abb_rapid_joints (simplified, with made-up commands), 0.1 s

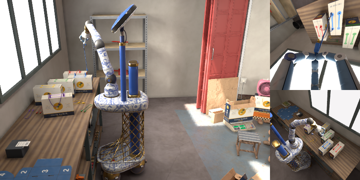R joints 18 15 -56 57 21 79 -113, 352 -435 575, 34 -48 -81, 71 69 -11, 2, tips 0 -7 134, 7 6 134, -8 5 130. Torso joints 572. Base. Camera -35 2240 1039, -6 -93 -36, -100 7 -1
MoveAbsJ [17.6,14.7,-56.0,56.5,20.6,79.4,-112.6], v10, fine, tool0;
g_MoveTo 1.6;
Set_thumb [0.0,-7.3,133.8];
Set_index [7.2,6.1,134.1];
Set_middle [-8.3,4.8,130.1];
Set_torso [571.5];
Set_base [0.0,0.0,0.0];

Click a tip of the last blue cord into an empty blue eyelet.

g_MoveTo 0.0;
Set_thumb [0.0,-3.1,130.6];
Set_index [1.1,1.1,129.8];
Set_middle [-8.4,4.5,130.0];
Set_base [-0.1,-0.1,0.0];
